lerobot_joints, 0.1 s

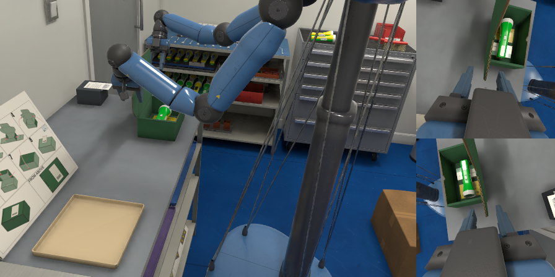R joints 9 49 51 33 -110 -103, 661 -191 197, -13 54 -83, 98 22 -1, 44. L joints 6 22 97 35 -110 -65, 575 145 195, 14 -53 -84, -96 -26 1, 52. Torso joints 737. Base. Camera -105 1257 744, 28 -83 -48, -93 -36 7
{"right_j1.pos": 8.9, "right_j2.pos": 48.6, "right_j3.pos": 50.6, "right_j4.pos": 32.9, "right_j5.pos": -109.8, "right_j6.pos": -102.9, "right_grip.pos": 47, "left_j1.pos": 5.8, "left_j2.pos": 22.2, "left_j3.pos": 97.1, "left_j4.pos": 35.1, "left_j5.pos": -109.7, "left_j6.pos": -65.5, "left_grip.pos": 56, "t1.pos": 737.4, "forward.pos": 0.0, "left.pos": 0.0, "turn_left.pos": 0.0}

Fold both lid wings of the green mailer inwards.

{"right_j1.pos": 8.8, "right_j2.pos": 48.5, "right_j3.pos": 50.8, "right_j4.pos": 32.9, "right_j5.pos": -109.8, "right_j6.pos": -102.8, "right_grip.pos": 4, "left_j1.pos": 5.9, "left_j2.pos": 21.9, "left_j3.pos": 97.4, "left_j4.pos": 35.5, "left_j5.pos": -109.5, "left_j6.pos": -64.9, "left_grip.pos": 13, "t1.pos": 737.4, "forward.pos": -0.1, "left.pos": 0.2, "turn_left.pos": 0.0}
